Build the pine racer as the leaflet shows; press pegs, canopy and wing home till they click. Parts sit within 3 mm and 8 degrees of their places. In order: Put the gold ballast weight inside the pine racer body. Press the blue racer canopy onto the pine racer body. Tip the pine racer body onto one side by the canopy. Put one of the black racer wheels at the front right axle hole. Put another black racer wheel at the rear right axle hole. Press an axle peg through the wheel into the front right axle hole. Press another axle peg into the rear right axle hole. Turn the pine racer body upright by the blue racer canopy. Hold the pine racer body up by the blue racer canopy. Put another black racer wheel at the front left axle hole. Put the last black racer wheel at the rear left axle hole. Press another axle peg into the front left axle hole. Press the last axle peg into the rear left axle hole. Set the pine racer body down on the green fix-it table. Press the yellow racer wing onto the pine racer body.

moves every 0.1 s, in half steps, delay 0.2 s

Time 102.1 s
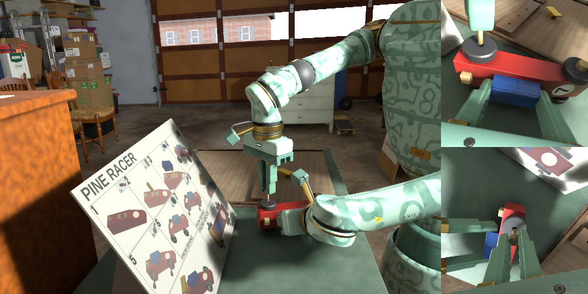C516 R522581431499600504444496583011e554524494 L538598426488549586599499514054e613546377

R502512500
R502510502
R500510502
R500510502
hold
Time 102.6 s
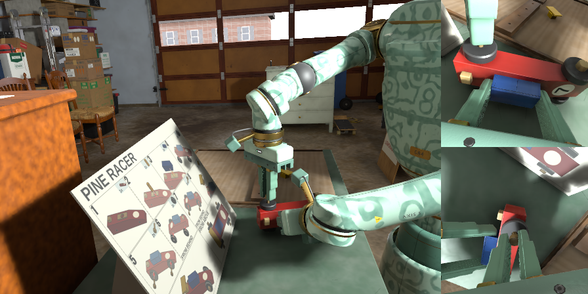C516 R522585432499600504444496583011e554526494 L538598426488549586599499514054e613546377

L500502500498500502500
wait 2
R500508502
R500514502
R500518502
R500520502
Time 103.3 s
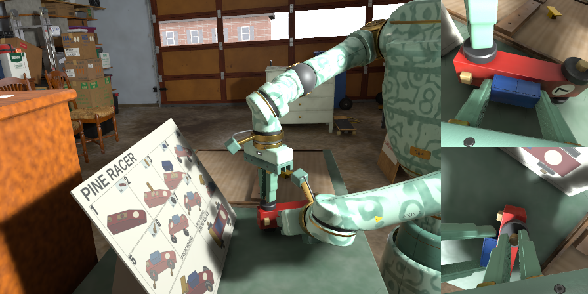C516 R522586432499600504444496583011e555527494 L538598426488549586599499514054e612546377

R500522502
R500518502
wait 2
R500508502
R500504502502500500514
R500502502
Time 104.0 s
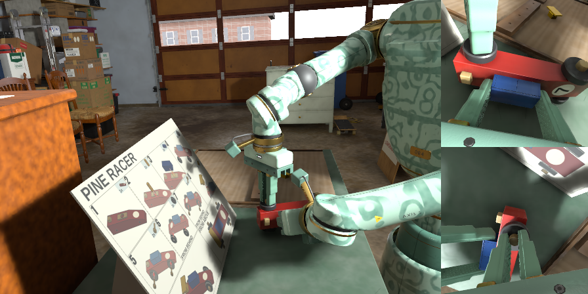C516 R522588432499600504444496583011e555528494 L538598426488549586599499515054e612546378

R502500500500500500500
hold
R500498500
R500484500
R502470506498500500540
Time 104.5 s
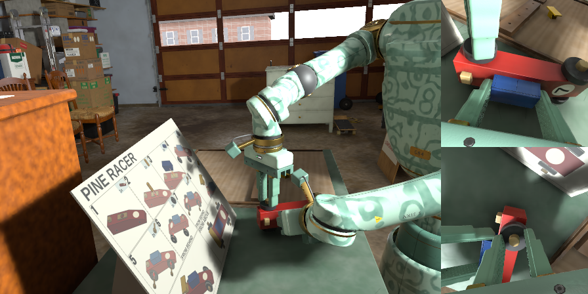C516 R522588432499600504444496583025e555528494 L538598426488549586599499514054e613546377

R510464534494500506540
R517468568492500512540
R523482590490502512515
R527496596490502512500 L500496502496500502500
R529506596490500512500 L504464506486502502500
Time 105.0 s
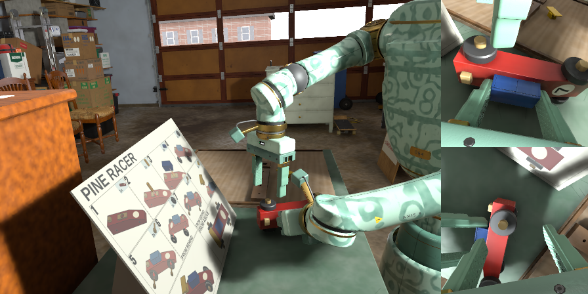C516 R524582438494600501444496583071e550528506 L538598426488549586599499514054e613546377

R529510598490500512500 L512426512476504500500
R529510598490500512500 L518402518470506498500
R529512596490500512500 L520406518468512502500
R527516596490502512500 L514438512476534530500
R527518594490502512500 L506474504485558558500
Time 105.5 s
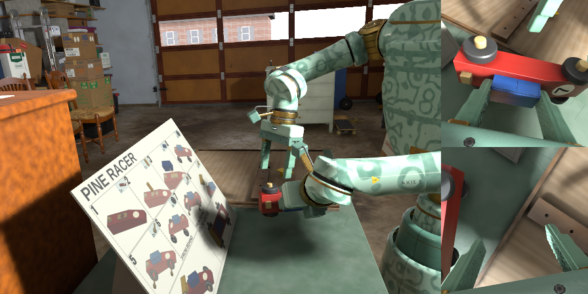C516 R532582463482598491445497583077e550532540 L540586428490562578599501512054e615539368

R527520594490500512500 L502494500489572574500
R527522594490500512500 L500498500489574578500
R527524594490502514500 L500498502489574576500
R527524590490502514500 L502498502489574576500
R523524580490500512500 L502498500489574578500
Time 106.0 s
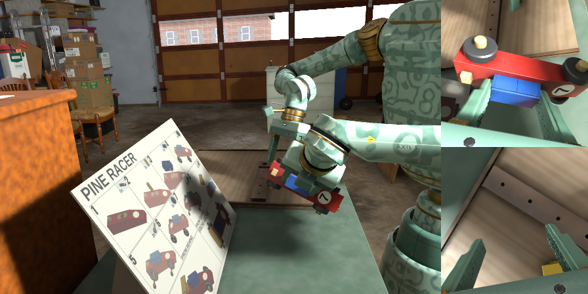C516 R539587488470594482446499584077e562532569 L541578429492569572580547463054e614537367

R519522566492500510500 L502498500491572578500
R514514540 L500500500491574578500
L500498500489574576500
L500500500489572576500
L502498500489574578500
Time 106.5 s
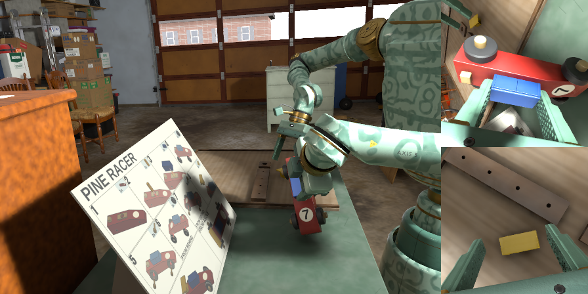C516 R545593506461589476446500584077e577524588 L541578429492569572495572431054e615543370

L502498502489574578500
L502498502489574578500
L500500500489572578500
L502504500487570572500
L508528506482548544500
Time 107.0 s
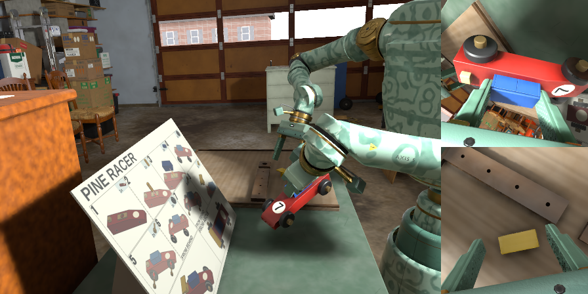C516 R545593506461589476447500585077e577524588 L541578429492569572415533459054e616547374

L512556512474522514500
L514568514470508500500
L514562512472504496500
L510548508482502498500
L506534504490500500500
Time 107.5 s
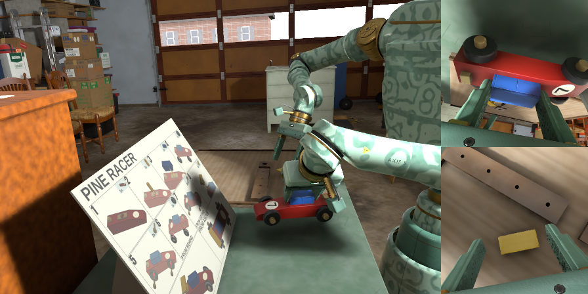C516 R545593506461589476447500585077e577524588 L543588431495579561400499493054e615551379

L504518502496500500500
hold
L502504500
hold
R500504500500498500492
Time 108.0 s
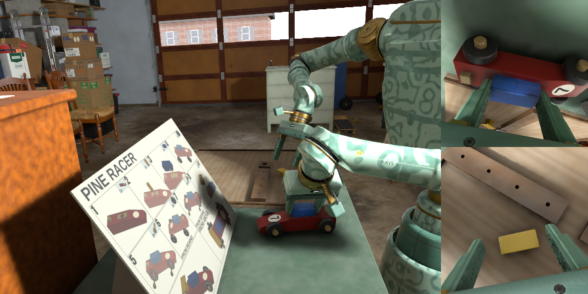C516 R545593506461589476447500585077e577524588 L544596432496585553400499494054e615552381

R500522502
R502542504
R502544504498500500500
R502534502
R500516500
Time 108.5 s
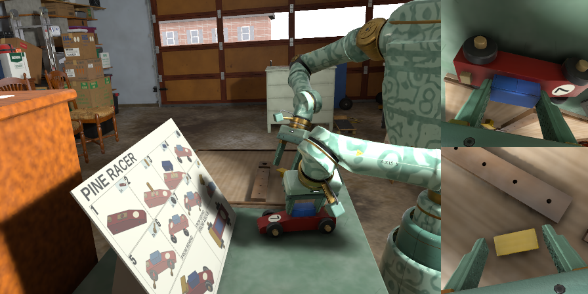C516 R545599507461589475446500584069e577526588 L544596432497585553400499494054e615552381

hold
R500500500
R500500500500500500460
R500500500500500500460
R500498500500500500460
R500498500500500500490
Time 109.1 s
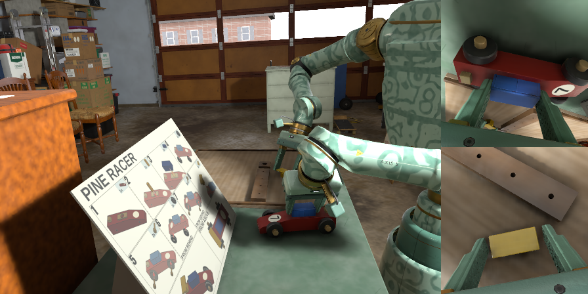C516 R545602507461589475446500584060e578528587 L544596432497585553400499494054e615552381

R500498500500500500490
R500500500500500500490
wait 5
R500478500
R502456494500502500500
R502442466500510500500
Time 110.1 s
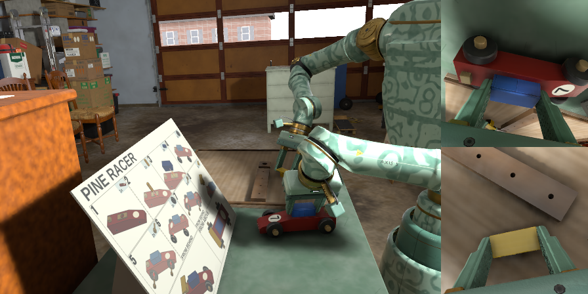C516 R545602507461589475446500584055e578528587 L544596432497585553400499494054e615552381

R503444432502516500500
R501458406502520500500e437562409
R501476392500520500500
R501486386500520500500
R505486386500522500500
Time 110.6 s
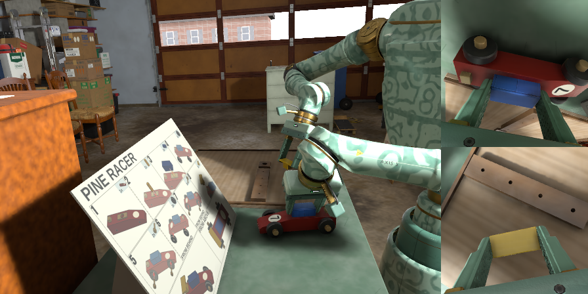C516 R545590492459589480456500590055e570533578 L544596432497585553400499495054e615552381

R515486388500522500500
R529488392500520500500
R545490398500520500500
R557494403500520500500
R561498405500520500500
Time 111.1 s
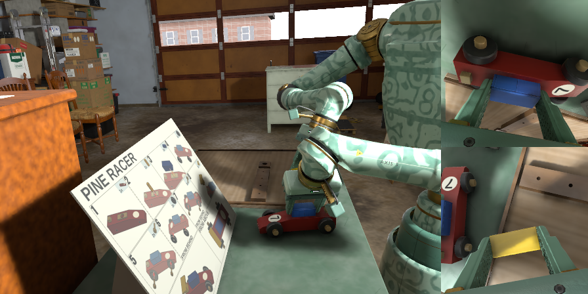C516 R549587463456589488474500596055e558547542 L544596432497585553400499495054e615552381

R559504407500520500500
R545512412498520500500
R531518422498516500500
R516512454
R506504484
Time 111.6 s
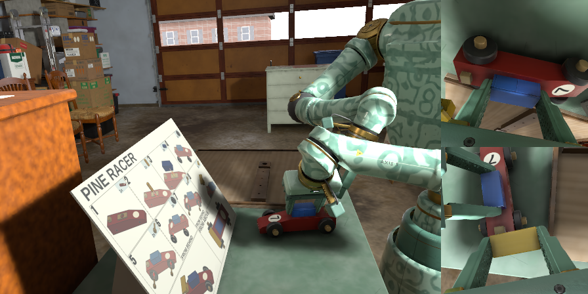C516 R562588438454588497492499600055e561550509 L544596432497585553400499495054e615552381

hold
hold
hold
hold
R494504500506502504500e508504492
R486506498510504510500
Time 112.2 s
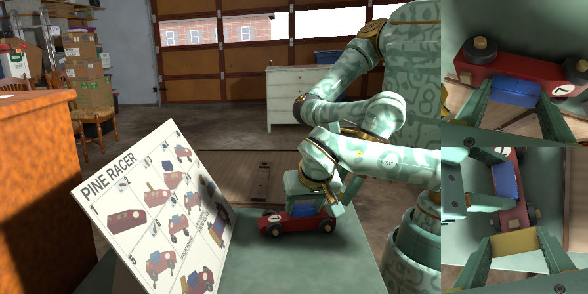C516 R563589434453588497493500600055e563550502 L544596432497585553400499495054e615552381

R482508496512502516500
R482506496512502518500
R484504496510502514500
R486504496510502512500
R492508496506500508500
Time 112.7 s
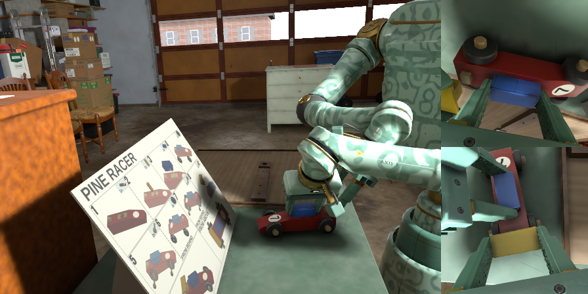C516 R559591433444583506496490599055e565550498 L544596432497585553400499495054e615552381

R498510498502500504500
R498508504
R496502508
R496502510
R494502510
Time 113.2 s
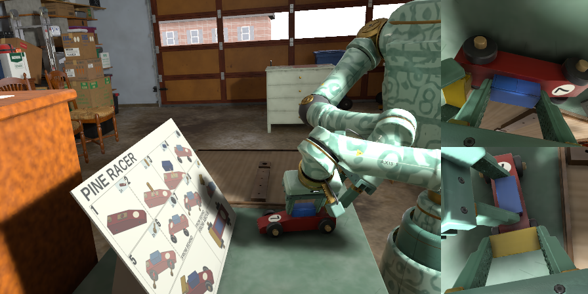C516 R557593433440580509497487599055e567550496 L544596432496585553400499494054e615552381

R494502506
R492502504500500496500
R492504504492502490500
R494504506486502482500
R498504504484500482500
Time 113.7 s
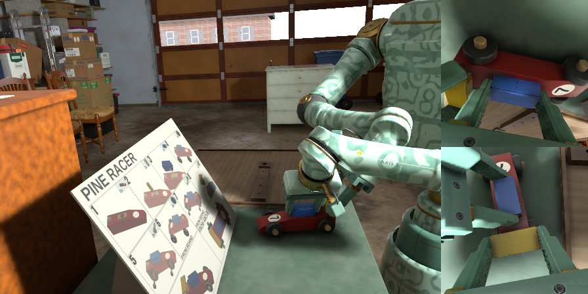C516 R557593434442581507496489599055e566550498 L544596433496584553400499494054e615552381

R498504500486500484500
R500504500
hold
R502502498500500500500
hold
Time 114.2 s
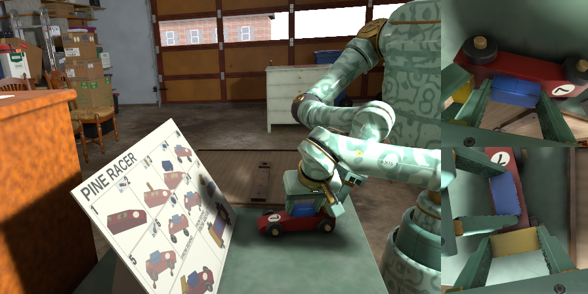C516 R556594434453588497496501600055e563550505 L544596433496584554400499494054e615552381

hold
hold
R500504500
R500512500
R500516500
R500520500
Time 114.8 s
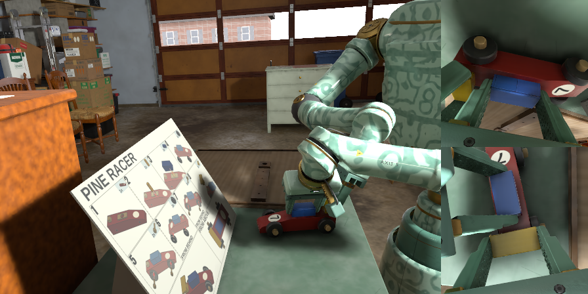C516 R556595434453588497496501600055e563550504 L544596433496584554400499494054e615552381

R500520500
hold
hold
R500504500
R500492500
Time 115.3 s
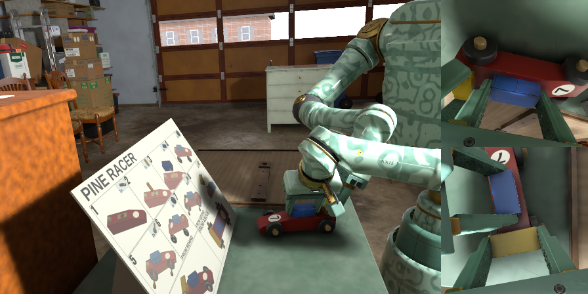C516 R556595434452588497496501600055e564551504 L544596433496585553400499494054e615552381

R500490500
hold
hold
hold
R500498500
R500504500498500500513 L502506498500500502510
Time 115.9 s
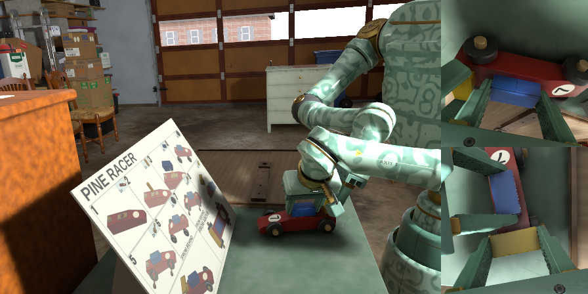C516 R556595434453588498495500600055e563550504 L544595432497584554400500494054e615552381

L502506498500500502509
hold
L500498500500500500500
R502496502
R506470510
